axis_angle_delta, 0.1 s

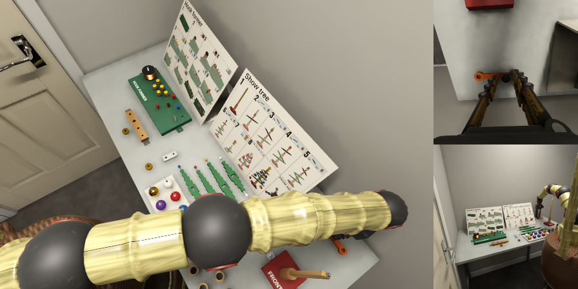R 711 -439 47, 0 1 -100, 20 98 1, 38. Base. Camera 350 -272 877, 32 33 -89, 73 -69 1

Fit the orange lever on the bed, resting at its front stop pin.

position: -0.1 0.1 -0.9; rotation: -0.57 0.42 0.71 0.3; gripper: 0.0
base: 0.0 0.0 0.0
